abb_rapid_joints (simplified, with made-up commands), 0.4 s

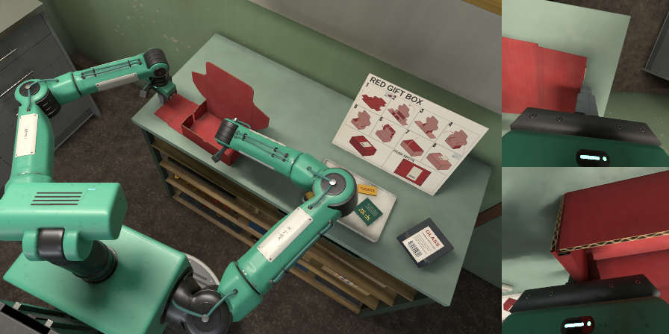R joints 106 26 -112 106 71 -73 96, 633 -92 20, 47 -10 -88, 20 98 0, 9. L joints 88 41 -87 85 84 -95 32, 673 275 13, 2 9 -100, 20 98 9, 0. Torso joints 458. Base. Camera 32 -320 1060, 44 15 -88, 41 -91 5
T_ROB_R: MoveAbsJ [106.4,26.1,-112.3,106.1,70.6,-72.9,96.4], v10, fine, tool0;
T_ROB_R: g_MoveTo 8.8;
T_ROB_L: MoveAbsJ [88.4,40.9,-87.0,84.7,84.1,-94.6,32.1], v10, fine, tool0;
T_ROB_L: g_MoveTo 0.0;
Set_torso [457.8];
Set_base [0.0,0.0,0.0];

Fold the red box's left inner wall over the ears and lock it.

T_ROB_R: MoveAbsJ [106.1,25.8,-113.1,106.6,68.4,-72.8,98.1], v10, fine, tool0;
T_ROB_R: g_MoveTo 8.3;
T_ROB_L: MoveAbsJ [89.1,40.4,-88.1,84.9,84.8,-94.1,32.7], v20, fine, tool0;
Set_base [-0.1,0.0,0.0];
